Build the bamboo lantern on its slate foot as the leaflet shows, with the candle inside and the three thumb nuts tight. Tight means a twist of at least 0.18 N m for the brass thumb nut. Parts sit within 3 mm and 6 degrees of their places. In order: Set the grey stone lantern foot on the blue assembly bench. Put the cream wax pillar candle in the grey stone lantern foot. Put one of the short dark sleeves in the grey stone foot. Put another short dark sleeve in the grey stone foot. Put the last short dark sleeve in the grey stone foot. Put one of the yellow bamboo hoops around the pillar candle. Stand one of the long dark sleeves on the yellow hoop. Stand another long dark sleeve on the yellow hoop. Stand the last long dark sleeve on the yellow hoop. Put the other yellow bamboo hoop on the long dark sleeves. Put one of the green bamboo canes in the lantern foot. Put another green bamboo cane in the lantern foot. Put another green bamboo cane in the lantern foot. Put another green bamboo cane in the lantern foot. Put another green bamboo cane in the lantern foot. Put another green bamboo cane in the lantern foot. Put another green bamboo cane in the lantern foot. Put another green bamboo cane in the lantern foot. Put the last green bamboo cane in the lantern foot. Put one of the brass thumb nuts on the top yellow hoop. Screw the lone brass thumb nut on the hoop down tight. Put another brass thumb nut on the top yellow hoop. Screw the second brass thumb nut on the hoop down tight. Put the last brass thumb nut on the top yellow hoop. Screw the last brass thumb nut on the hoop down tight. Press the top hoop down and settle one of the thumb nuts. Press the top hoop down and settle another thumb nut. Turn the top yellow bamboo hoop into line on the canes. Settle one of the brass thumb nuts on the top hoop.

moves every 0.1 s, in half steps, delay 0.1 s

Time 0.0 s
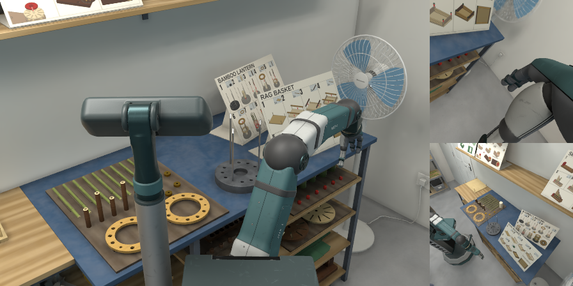C529 R604682563500600500559500581096t515488623i521606624m504606625e537624466

hold
R500498500
R500494500e500492500
R500486500e500484500
R500478500e500476500
R500470500e500470500
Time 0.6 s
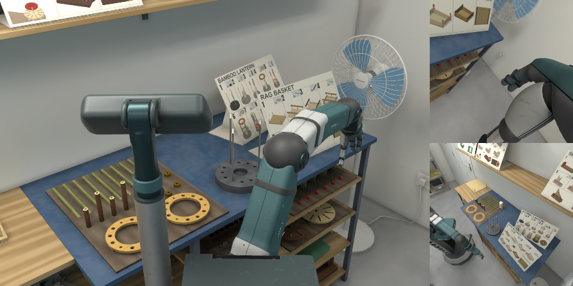C529 R604681563500600500559500581096t515488623i521606624m504606625e537622466

R500464500e500464500
R500458500e500460500
R500452500e500458500
R500448500e500458500
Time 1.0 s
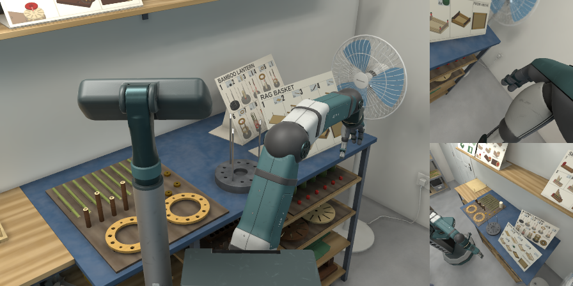C529 R604673563500600500559500581096t515488623i521606624m504606625e537615466

R500452500e500458500
R500458500e500458500
R500460500e500458500
R500458500e500458500
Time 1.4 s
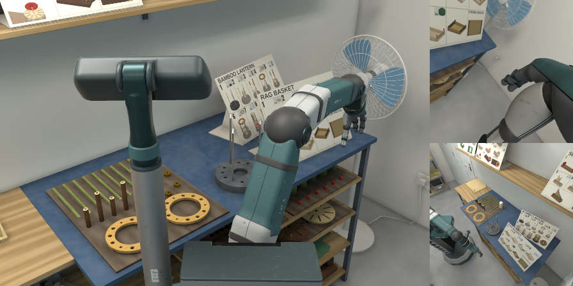C529 R604663563500600500559500581096t515488623i521606624m504606625e537606466

R500456500e500458500
R500456500e500458500
R500460500e500458500
R500458500e500458500
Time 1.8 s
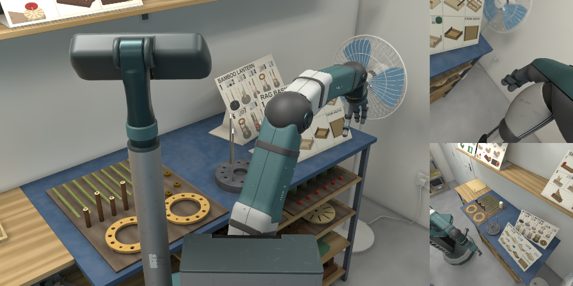C529 R604654563500600500559500581096t515488623i521606624m504606625e537597466

R500458500e500458500
R500460500e500458500
R500458500e500458500
R500458500e500458500
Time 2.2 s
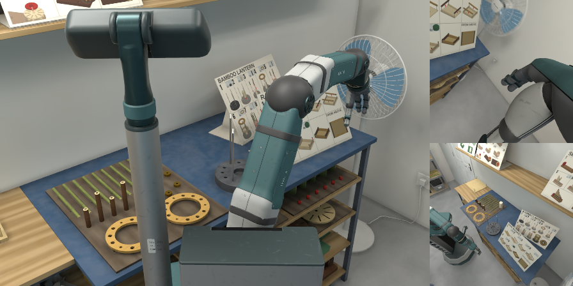C529 R604645563500600500559500581096t515488623i521606624m504606625e537588466

R500458500e500458500
R500460500e500458500
R500456500e500458500
R500458500e500458500
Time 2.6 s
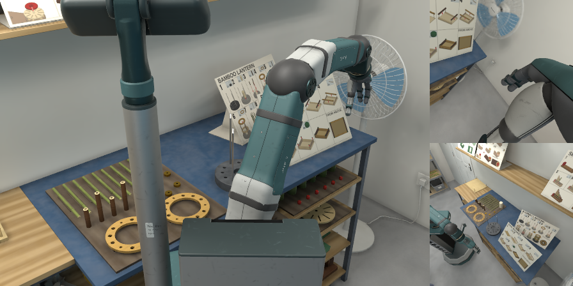C529 R604636563500600500559500581096t515488623i521606624m504606625e537579466

R500458500e500458500
R500458500e500458500
R500458500e500458500
R500458500e500458500
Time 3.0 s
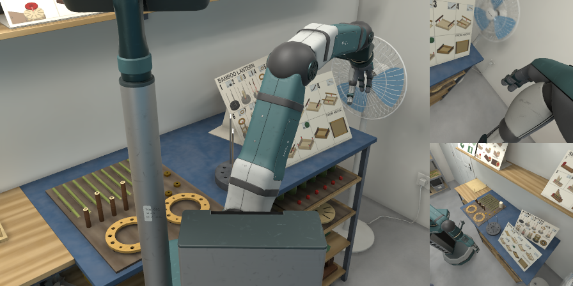C529 R604627563500600500559500581096t515488623i521606624m504606625e537570466

R500460500e500458500
R500460500e500458500
R500458500e500458500
R500458500e500458500
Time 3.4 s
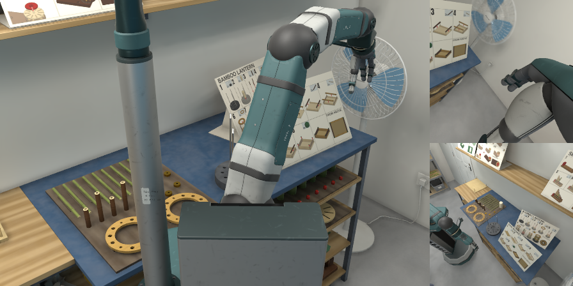C529 R604618563500600500559500581096t515488623i521606624m504606625e537561466

R500456500e500458500
R500456500e500458500
R500458500e500458500
R500458500e500458500
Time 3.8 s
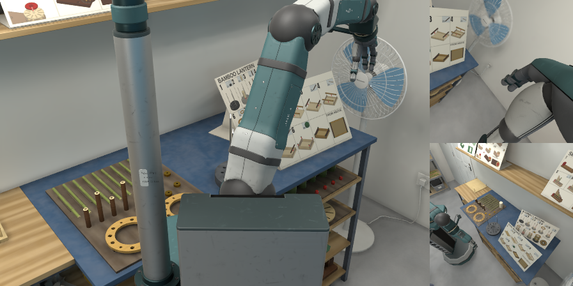C529 R604609563500600500559500581096t515488623i521606624m504606625e537552466

R500460500e500458500
R500458500e500458500
R500460500e500458500
R500466500e500458500
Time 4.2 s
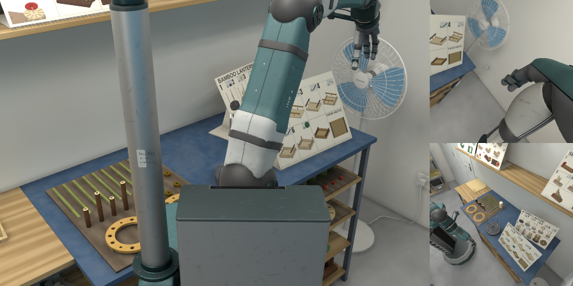C529 R604600563500600500559500581096t515488623i521606624m504606625e537543466

R500474500e500460500
R500480500e500472500
R500488500e500486500
hold
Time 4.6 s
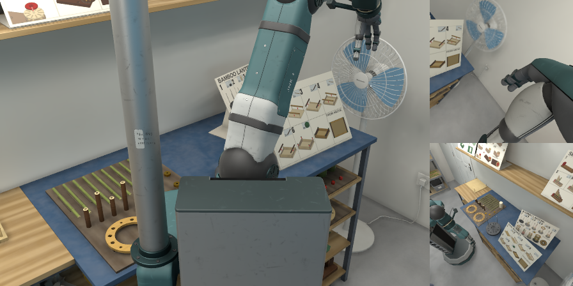C529 R604594563500600500559500581096t515488623i521606624m504606625e537535466

hold
hold
B500500496
B500500487
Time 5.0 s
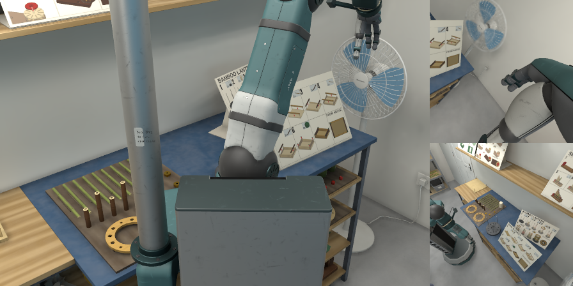C529 R604594563500600500559500581096t515488623i521606624m504606625e537535466

B500500474
R502498498 B500500461
B500500449
R502500498 B500500439
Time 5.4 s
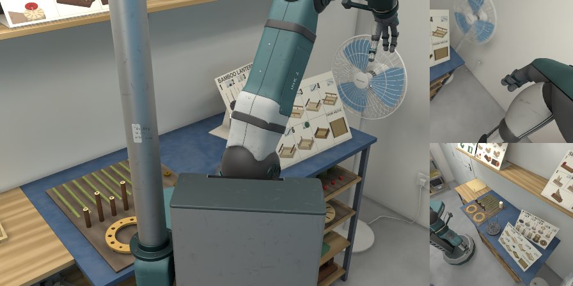C529 R616594554500600500566500575096t515488623i521606624m504606625e540535465

B500500432
R502500500 B500500426
B500500423
B500500422
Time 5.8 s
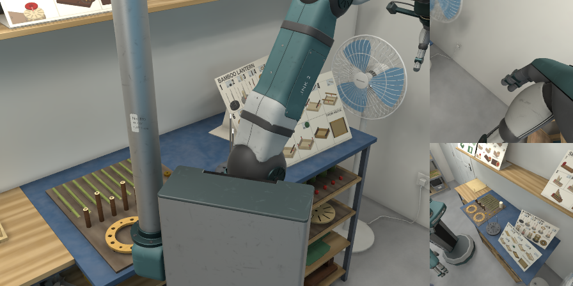C529 R641594530500600499580500560096t515488623i521606624m504606625e548535459

R500500498 B500500424
B500500428
B500500433
R500498500 B500500442
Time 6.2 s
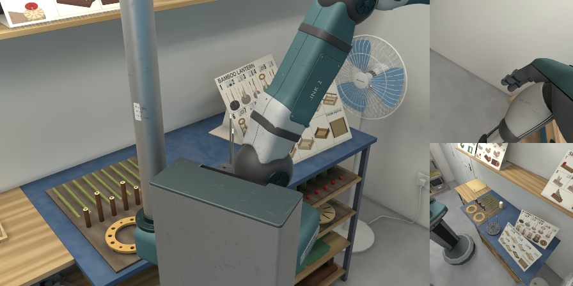C529 R662594499500600499591500541096t515488623i521606624m504606625e556535450

B500500452
B500500464
R498500502 B500500477
B501500490
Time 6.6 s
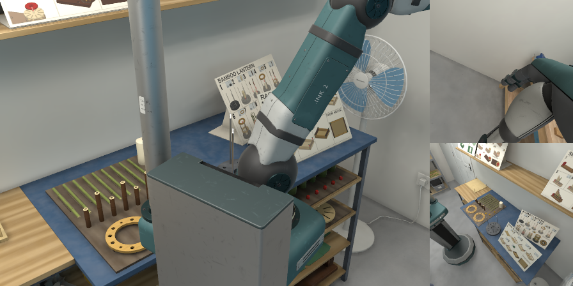C529 R671594479500600499596500529096t515488623i521606624m504606625e560535443

R498500502 B507500497
B519500501
B534500501
B546500500
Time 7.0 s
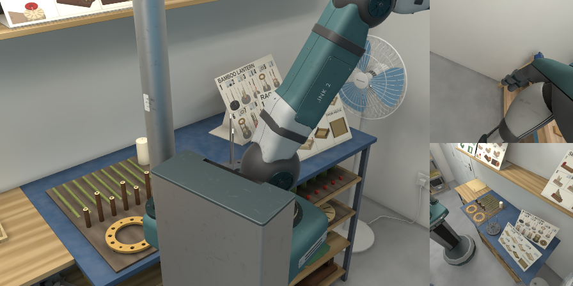C529 R674593481500600500596500528096t515488623i521606624m504606625e562535445

B555500500
B560500500
B561500500
B557500499
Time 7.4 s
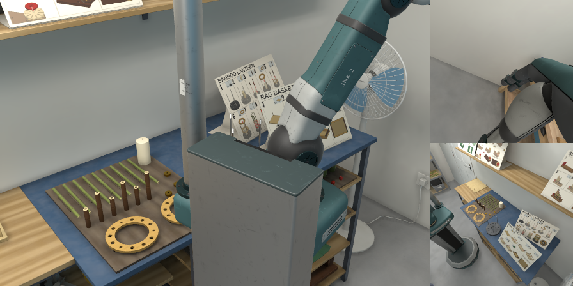C529 R690594500500600499596500528096t515488623i521606624m504606625e576535462

B550500499
B538500500
B525500500
B510500501
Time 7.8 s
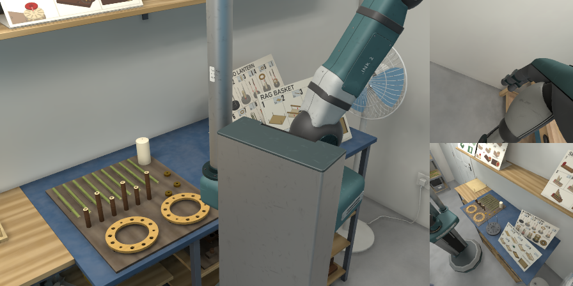C529 R703594515500600499596500528096t515488623i521606624m504606625e590535479

B501500509
B499500524
R498498502 B500500540
B500500553
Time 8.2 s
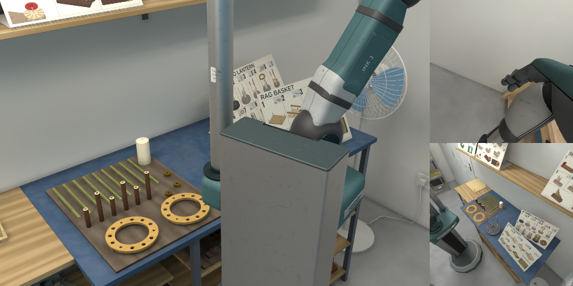C529 R700593522500600500595500532096t515488623i521606624m504606625e591535482

R500500504 B500500563
R496498498 B500500569
B500500572
B500500572
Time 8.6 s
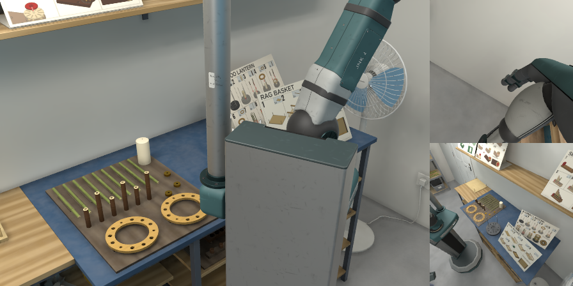C529 R685593551500600500587500549096t515488623i521606624m504606625e586535490

B500500567
B500500558
B500500546
R502500500 B500500531
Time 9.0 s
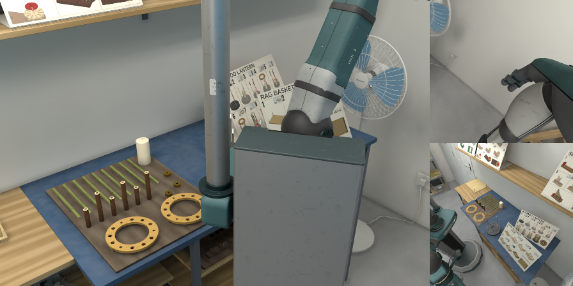C529 R665594576500600500576500565096t515488623i521606624m504606625e579535497

B500500515
R504500498
R502500498
hold
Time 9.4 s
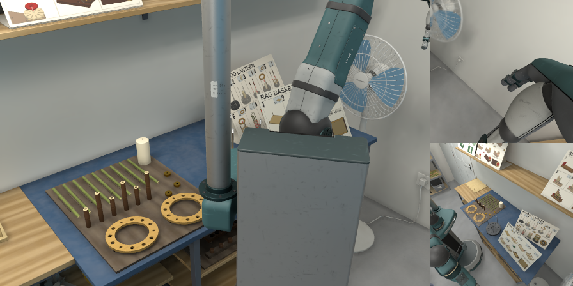C529 R661594580500600499574500568096t515488623i521606624m504606625e577535499

hold
R500500500
hold
Ri501500500m501500500
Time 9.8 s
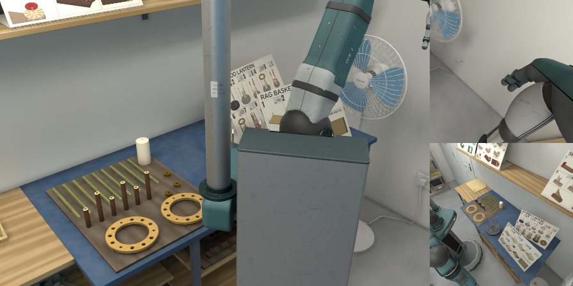C529 R661594580500600499574500568096t515488623i521606624m504606625e577535499

Ri502500500m502500500
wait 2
Ri501500500
R498500502
hold
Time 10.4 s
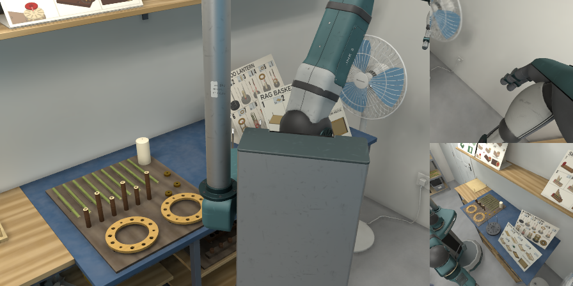C529 R661594580500600500574500568096t515488623i523605624m506606625e577535499

R494502502500498500500
R478508507500496500500
R459514516500490498500
R435522527498484498500
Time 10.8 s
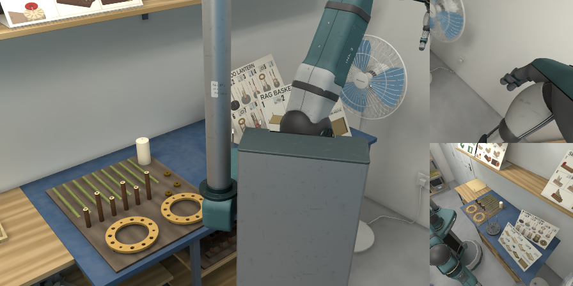C529 R658595582500600499572500569096t515488623i524605624m506606625e576535499

R415528532498480498500
R404534539498478498500
R398536541498476498500
R394538541498476498500
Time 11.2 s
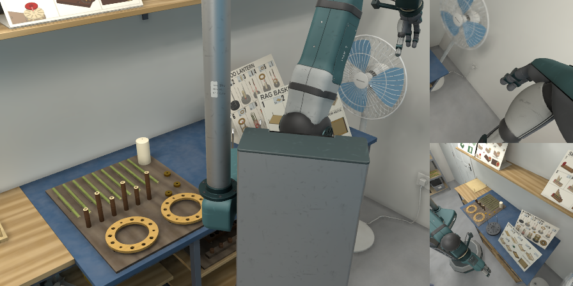C529 R640601588503600498561500579096t515488623i524605624m506606625e569532498

R392538539498474498500
R392538535500474498500
R389538531500474498500
R387540525498474498500
